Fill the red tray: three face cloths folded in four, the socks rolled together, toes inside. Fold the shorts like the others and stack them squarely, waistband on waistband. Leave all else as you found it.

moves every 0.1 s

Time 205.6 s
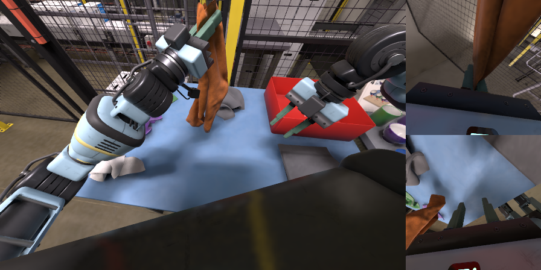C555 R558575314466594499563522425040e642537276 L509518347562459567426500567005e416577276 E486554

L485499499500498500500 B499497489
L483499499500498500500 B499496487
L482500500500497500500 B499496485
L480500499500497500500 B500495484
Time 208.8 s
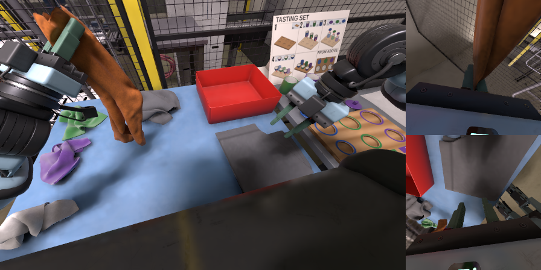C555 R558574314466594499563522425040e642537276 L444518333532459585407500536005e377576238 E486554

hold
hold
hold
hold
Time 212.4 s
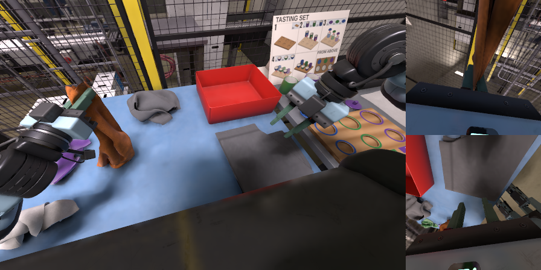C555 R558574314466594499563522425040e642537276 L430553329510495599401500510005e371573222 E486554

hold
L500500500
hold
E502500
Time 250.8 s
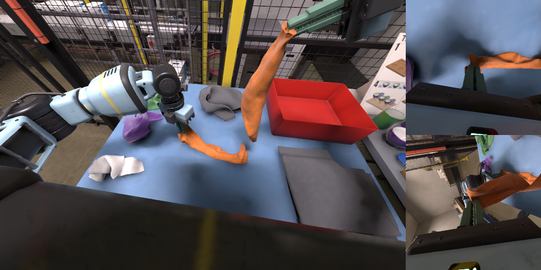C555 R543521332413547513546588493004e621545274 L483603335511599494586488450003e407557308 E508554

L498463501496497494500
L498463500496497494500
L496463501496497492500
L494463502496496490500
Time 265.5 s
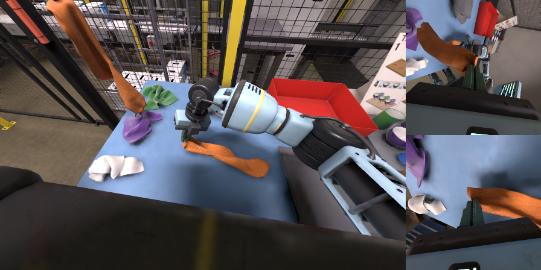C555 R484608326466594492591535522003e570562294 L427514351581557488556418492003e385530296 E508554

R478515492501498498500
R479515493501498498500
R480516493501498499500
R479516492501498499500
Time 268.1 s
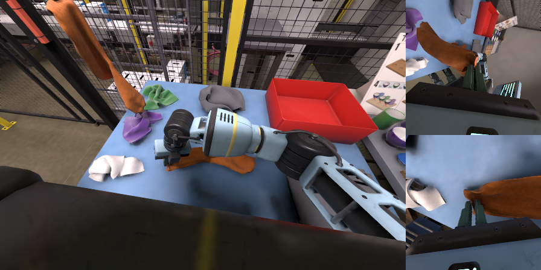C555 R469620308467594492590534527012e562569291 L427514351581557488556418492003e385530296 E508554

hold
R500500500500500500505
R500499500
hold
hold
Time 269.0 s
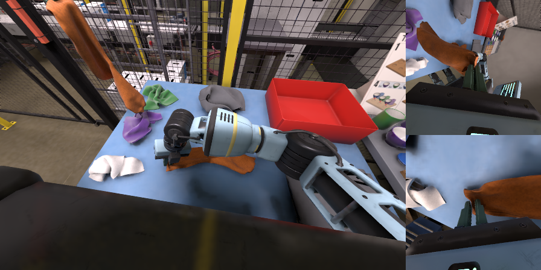C555 R469620308467594492590534527010e562569292 L427514351581557488556418492003e385530296 E508554

hold
R500499500
R504492501
R508483503500500500504
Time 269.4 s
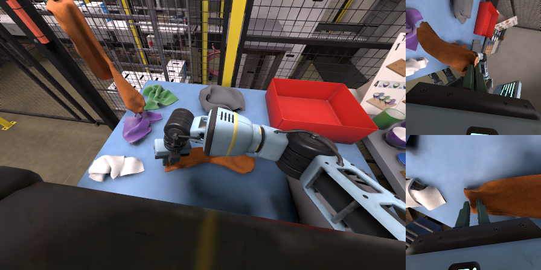C555 R470618308467594492590534527016e563569292 L427514351581557488556418492003e385530296 E508554

R510477504
R512477504
R523481503499505499500
R538485503499511497504
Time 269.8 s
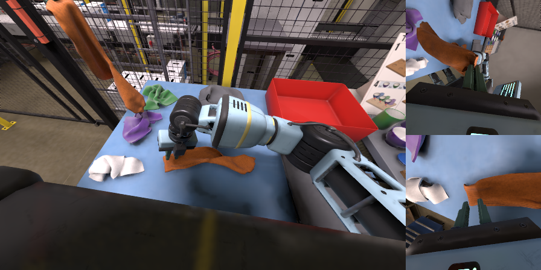C555 R477609309467594493591534524020e569564293 L427514351581557488556418492003e385530296 E508554

R547487502498513496500
R548487501498514497500
R548488501498514497500
R548488502497514496505
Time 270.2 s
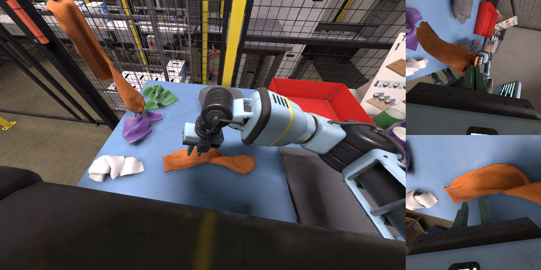C555 R497603310470595497595530504024e587561291 L427514351581557488556418492003e385530296 E508554

R548487502497514496500
R548487502498514496500
R548487502498514496500
R547488502498514496504
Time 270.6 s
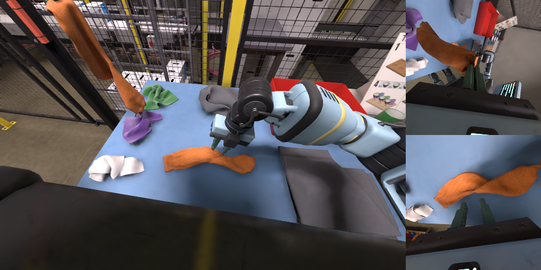C555 R519597311475597500595524482029e604557285 L427514351581557488556418492003e385530296 E508554

R547488502498514497500
R548488502498514496503
R547487502498514496500
R546487502498514496500
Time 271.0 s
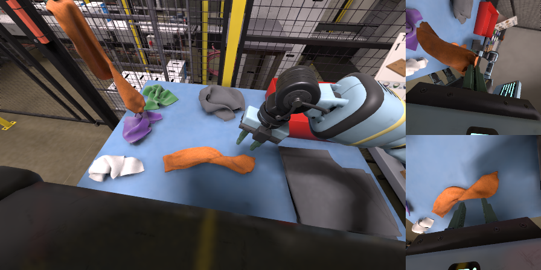C555 R540592312481598502590519461036e618553276 L427514351581557488556418492003e385530296 E508554

R531492501498510498500
R512497500
hold
hold
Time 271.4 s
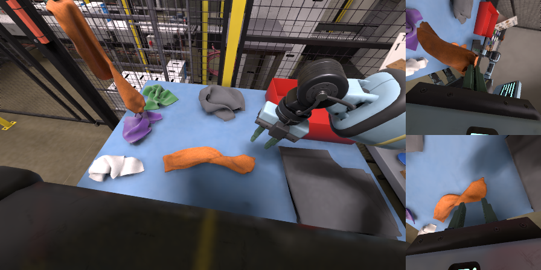C555 R548589312482598502587517453036e622551272 L427514351581557488556418492003e385530296 E508554

hold
hold
hold
hold
hold
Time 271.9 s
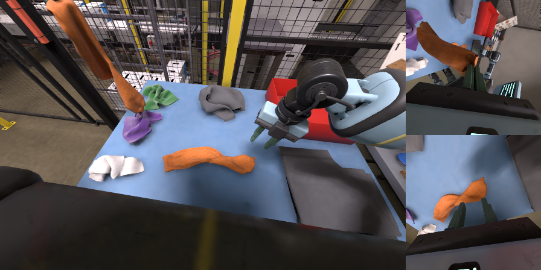C555 R548589312482598502587516453036e622551272 L427514351581557488556418492003e385530296 E508554

R499506500499506499500
R498511500499513498497
R497513500499515498500
R497513500498515498500
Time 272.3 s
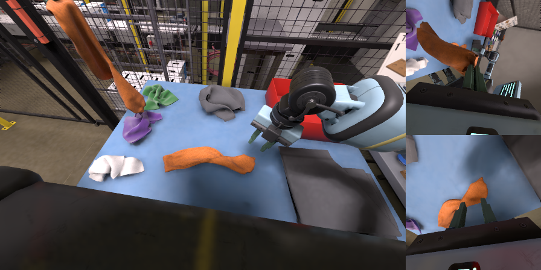C555 R547594312486599503577513438033e621552273 L427514351581557488556418492003e385530296 E508554

R498513500498515498500
R498512500499515498497
R498512500499515498500
R498512499498515498500e496502503
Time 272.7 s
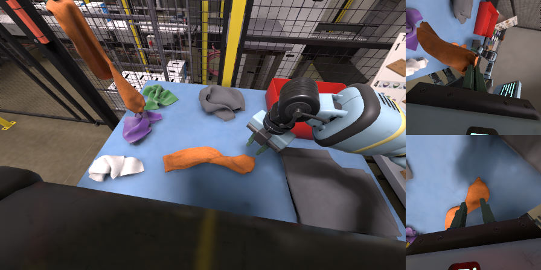C555 R546600312490599504561509421030e619555274 L427514351581557488556418492003e385530296 E508554

R498513499498515498500
R497513500498515498500
R497513500498515498500
R498512500499515497496
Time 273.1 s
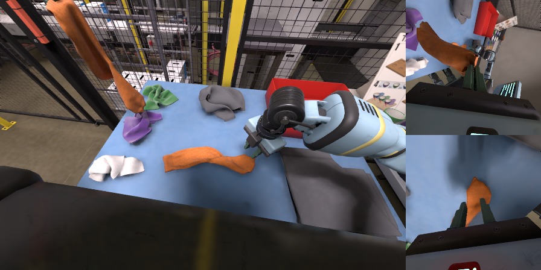C555 R545605312494600503541505409030e617557275 L427514351581557488556418492003e385530296 E508554

R498512500499515497500
R498512500498515498500
R498513500498515498500
R498513500499515498500
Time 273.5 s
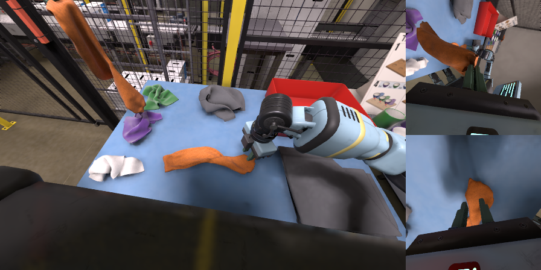C555 R544611312498600501519502402026e614560276 L427514351581557488556418492003e385530296 E508554

R498513499499515498500
R498513500498514498497
R498515500499508499500
R499517500
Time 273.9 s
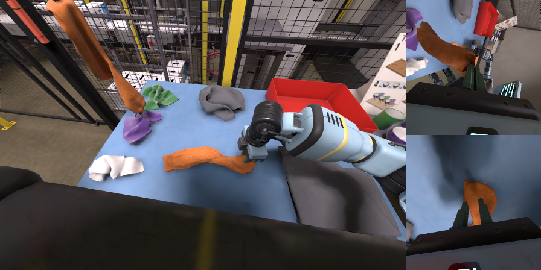C555 R543617312500600500503500400023e612564277 L427514351581557488556418492003e385530296 E508554

R500514500
R500509500500500500500
R500507500
R500507500
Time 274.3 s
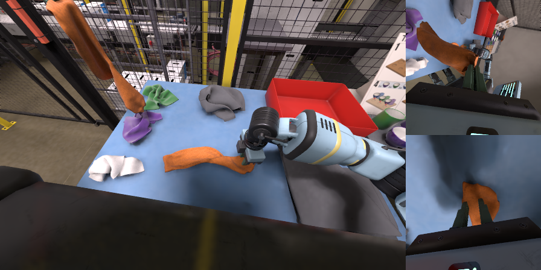C555 R543622312500600500503500400023e612566276 L427514351581557488556418492003e385530296 E508554

hold
hold
R500502500500500500494
hold
hold
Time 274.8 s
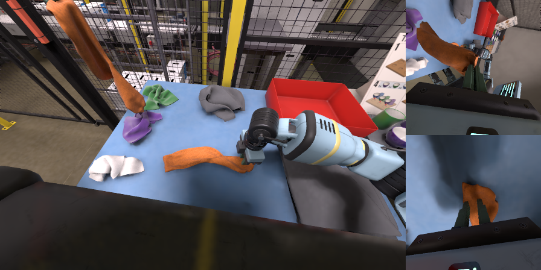C555 R543622312500600500503500400018e612566276 L427514351581557488556418492003e385530296 E508554

hold
R500501500500500500495
hold
hold
hold
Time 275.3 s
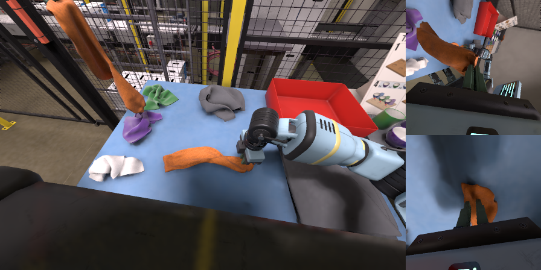C555 R543622312500600500503500400013e612566276 L427514351581557488556418492003e385530296 E508554

R500501500500500500496
hold
hold
hold
R500502500500500500497
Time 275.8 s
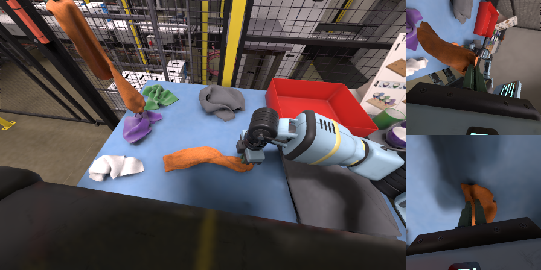C555 R543622312500600500503500400009e612566276 L427514351581557488556418492003e385530296 E508554

hold
R500501500500500500505
hold
R500502500500500500495
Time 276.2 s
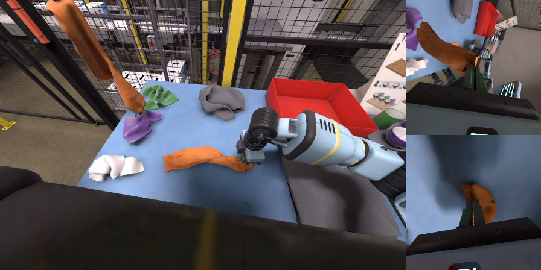C555 R543622312500600500503500400005e612566276 L427514351581557488556418492003e385530296 E508554

hold
hold
hold
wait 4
R501492497
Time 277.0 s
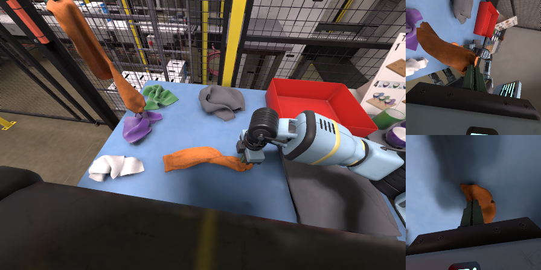C555 R543622312500600500503500400002e612566276 L427514351581557488556418492003e385530296 E508554

R501483495
R501478495
R501479494
R500482490501503500500
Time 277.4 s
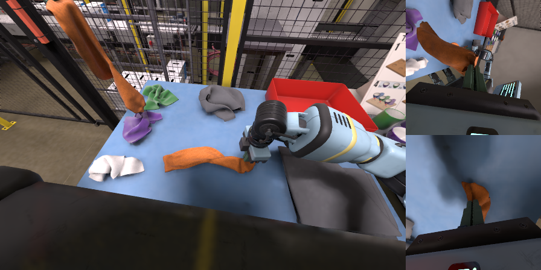C555 R544612309500600501502501400002e613563276 L427514351581557488556418492003e385530296 E508554

R499486487503506500500
R499487485503507499500
R500487485503508499500
R500487485504508500500
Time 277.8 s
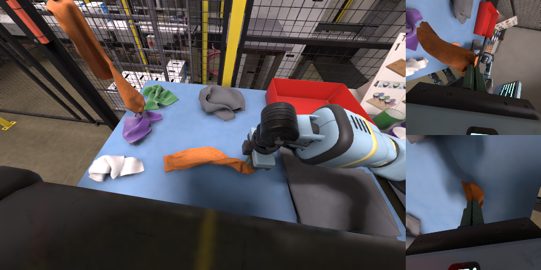C555 R543607302501600506491506401002e615561275 L427514351581557488556418492003e385530296 E508554

R499489485504508500500
R497497482503510499500
R494506478503512499500e497504501
R493510477503513499500e496502503
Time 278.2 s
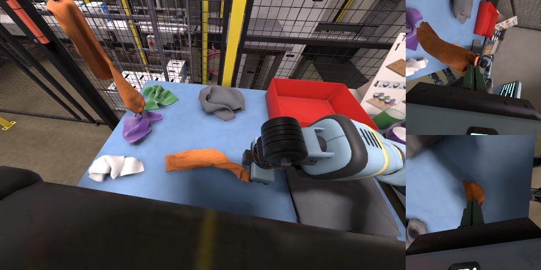C555 R541606294503599511475512404002e615562275 L427514351581557488556418492003e385530296 E508554

R493510478503513499500e495499505
R495511484501511500500e495502503
R496512491500508500500
R496514493500506500500
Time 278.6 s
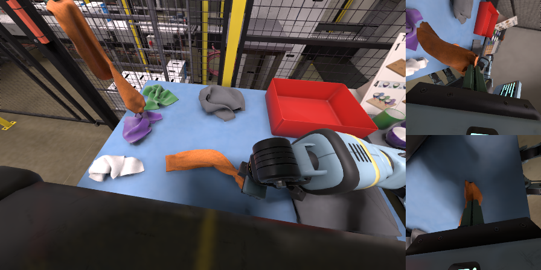C555 R539611288505599513461514409002e613563276 L427514351581557488556418492003e385530296 E508554

R496513494500506500500
R497513494500506500500
R497512494500505500500
R498508496500503500500
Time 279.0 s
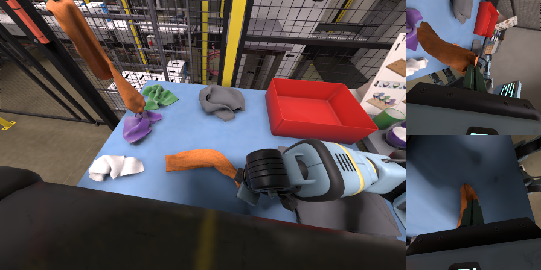C555 R538617285506599512454514412002e611568276 L427514351581557488556418492003e385530296 E508554

hold
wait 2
R500500501
R500500502 B498500500
R500500505 B495499500
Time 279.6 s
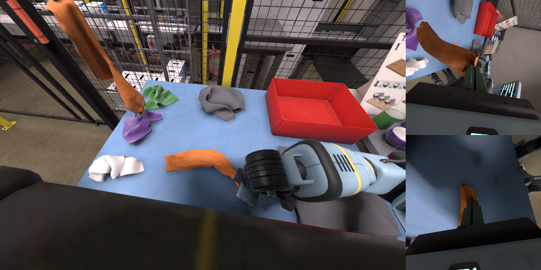C555 R538617285507599512453514413002e611568275 L427515351581557488556418492003e385530296 E508554

R500500506 B493499500
R501499507 B492499500
R500500510 B490499500
R500500513 B488499500
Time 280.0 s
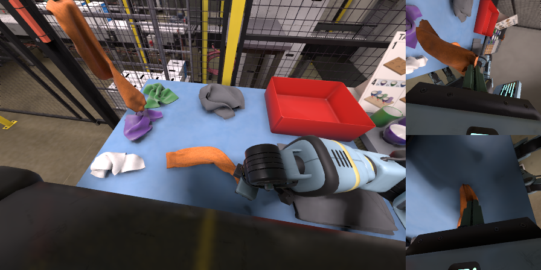C555 R538617289507599512453514413002e611568276 L427514351581557488556418492003e385530296 E508554

R500500513 B487499501
R501499513 B486498501
R501500515 B485498500
R501500515 B484498500
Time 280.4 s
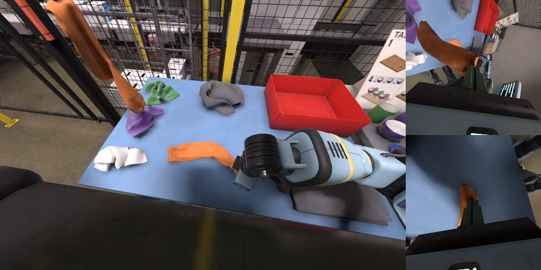C555 R538617295507599512454514413002e611566277 L427514351581557488556418492003e385530296 E508554

R501500515 B485498500
R500500515 B485498500
R500500514 B486499500
R501500513 B487499501
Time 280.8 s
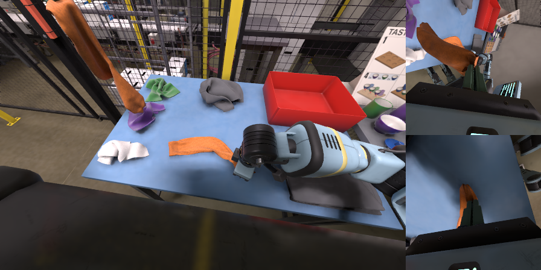C555 R538617302507599512454514412002e610566278 L427514351581557488556418492003e385530296 E508554

R501500512 B488499501
R500500510 B490499500
R500500508 B492499500
R500500507 B493499500
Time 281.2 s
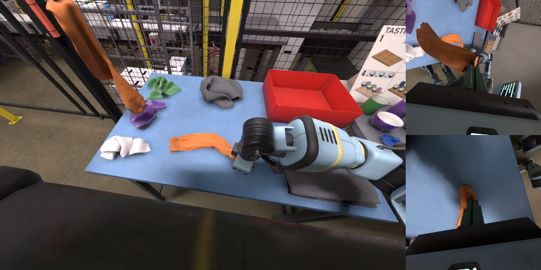C555 R539617306507599512454514413002e609565279 L427514351581557488556418491003e385530297 E508554

R500500505 B495499500
R500500502
hold
R500501501500501500500
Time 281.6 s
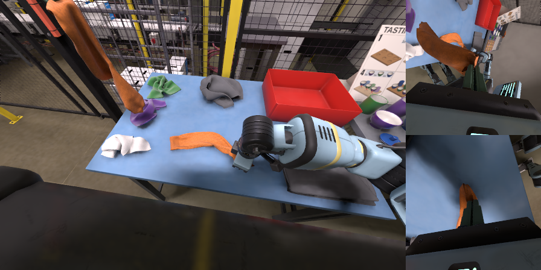C555 R539617308507599512454514413002e609565279 L427514351581557488556418491003e385530296 E508554

hold
hold
hold
hold
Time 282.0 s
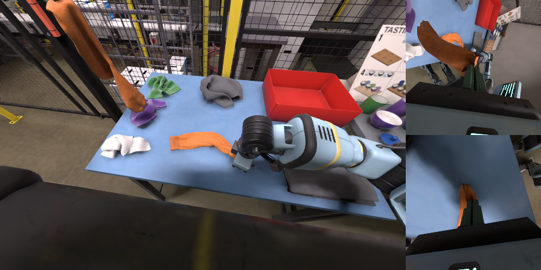C555 R539617308507599512453514413002e609565279 L427514351581557488556418492003e385530296 E508554

hold
hold
hold
hold
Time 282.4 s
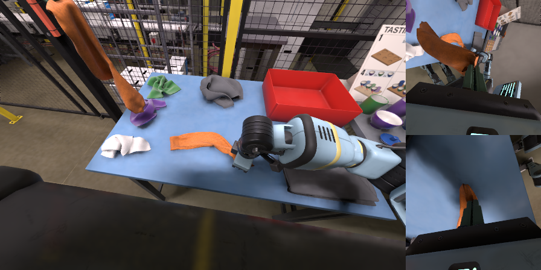C555 R539617308507599512453514413002e609565279 L427514351581557488556418492003e385530296 E508554

hold
hold
hold
hold
hold
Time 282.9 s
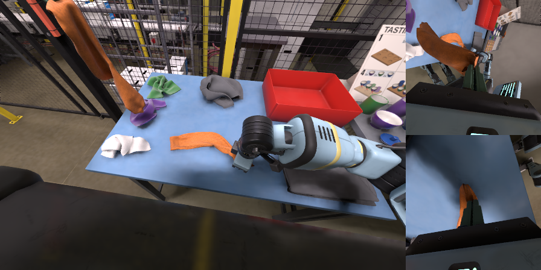C555 R539617307507599512453514413002e609565279 L427514351581557488556418492003e385530296 E508554

hold
hold
hold
hold
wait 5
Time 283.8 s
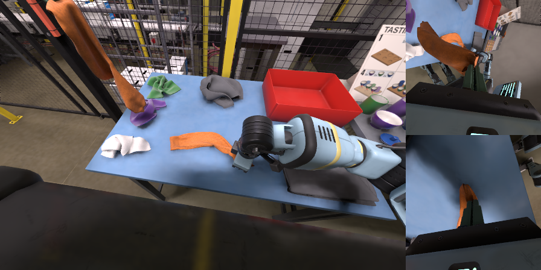C555 R539617308507599512453514413002e609565279 L427514351581557488556418492003e385530296 E508554

hold
hold
hold
hold
R503490507504498498500
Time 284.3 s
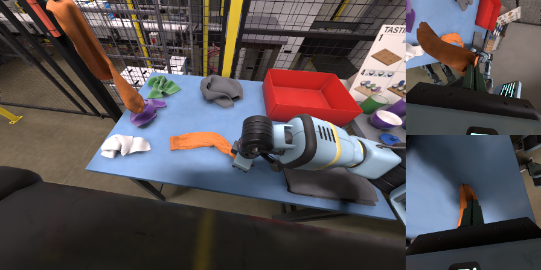C555 R539617308507599513453515413002e609565279 L427514351581557488556418492003e385530296 E508554

R507481515508495496500
R508477518510494496500
R508478518510494496500
R507477517510494495500
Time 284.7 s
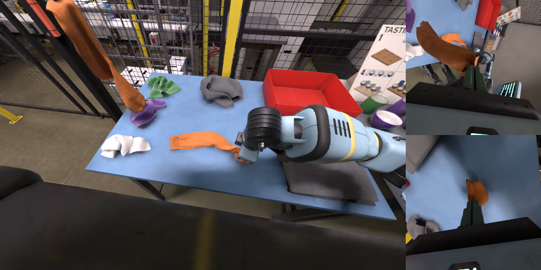C555 R542607316511595528463530412002e610559280 L427514351581557488556418492003e385530296 E508554

R507479517510494495500
R506486515512496495500
R506493513514498495500
R505496512516499495500
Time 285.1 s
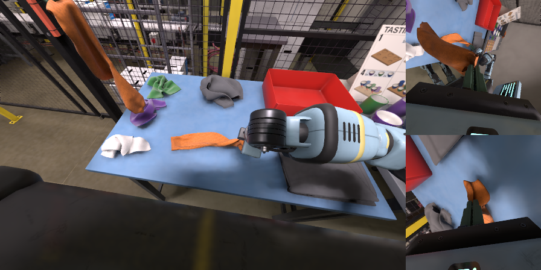C555 R545601322517587546471549418002e611555281 L427514351581557488556418492003e385530296 E508554

R505496512516500494500
R505496512516500494500
R505496512515499495500
R505496511515499495500e500493502
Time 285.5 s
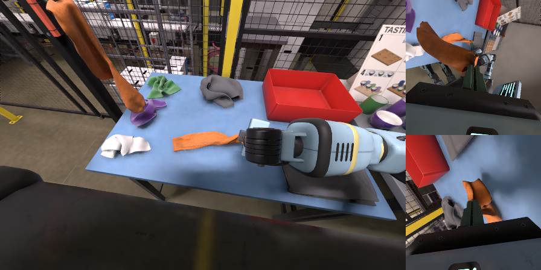C555 R547599327523572565476569432002e611555281 L427514351581557488556418492003e385530296 E508554

R505496512516499494500e498487505
R505496512516499494500e494484507
R504497511515499495500e493485507
R502501508514500496500e489484510
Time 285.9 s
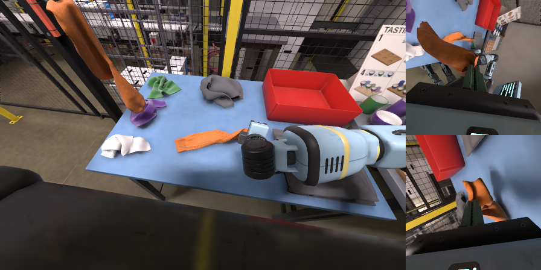C555 R549598332527552581483585450002e609549283 L427515351581557488556418492003e385530296 E508554

R501506505512500496500e476470517
R500509503512500495500e462460523
R501508503512501496500e456464521
R502508504511501496500e455475517
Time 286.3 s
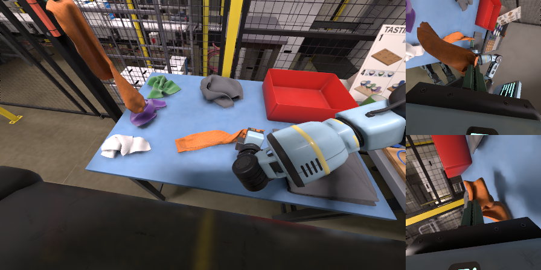C555 R549601334529534589489594468002e595535292 L427514351581557488556418492003e385530296 E508554

R502507504511501496500e459486513
R501505502507500497500e475496507
R500501500502500499500e492499502
hold
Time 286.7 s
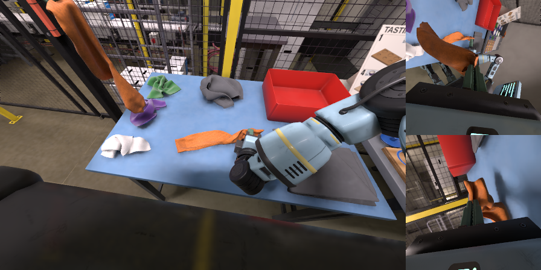C555 R549603335530526592492597475002e583531295 L427514351581557488556418492003e385530296 E508554

hold
hold
hold
hold
hold
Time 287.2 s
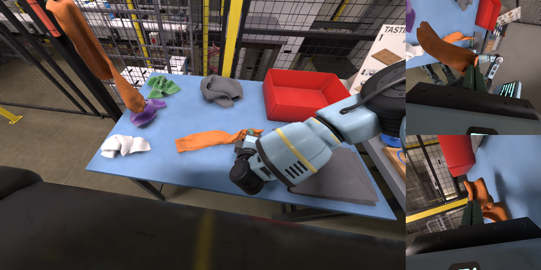C555 R549603335531526592492597475002e583531295 L427514351581557488556418492003e385530296 E508554

R500503495500501500500
R500506490499502500500
R499507489499502500500
R499507489499502501500
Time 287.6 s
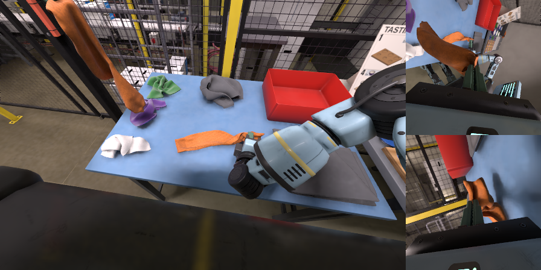C555 R549605331532527591491596474002e582534295 L427514351581557488556418492003e385530296 E508554

R498506487497503502500
R498506485494503502500
R497506485493502503500
R497506486493502503500
